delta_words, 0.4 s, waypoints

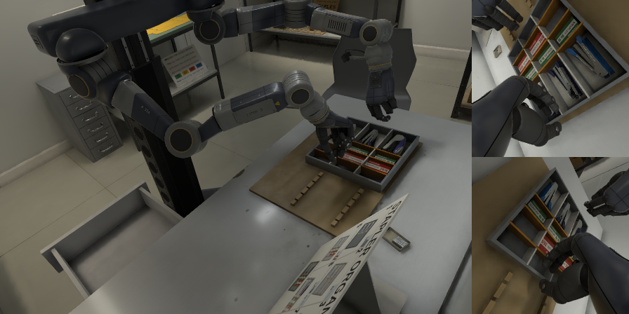R 184 566 685, 11 92 -38, 73 19 66, 16, tips 15 31 124, 24 63 125, 7 62 125, -10 40 66, -21 39 60. L 373 552 838, 50 86 7, 53 -38 76, 15, tips 15 -32 124, 23 -62 126, 6 -62 126, -10 -40 66, -22 -39 59. Base. Camera 1397, -10 61 79, 99 16 0

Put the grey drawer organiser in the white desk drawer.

R right 1 down 39 away 1 tipaway 0 close 3t500501500i500499500m500500500r500500501l500500501 L right 5 down 55 away 1 tipaway 0 close 1t500499500i500500500m500501500r500500500l500500500 B500500500
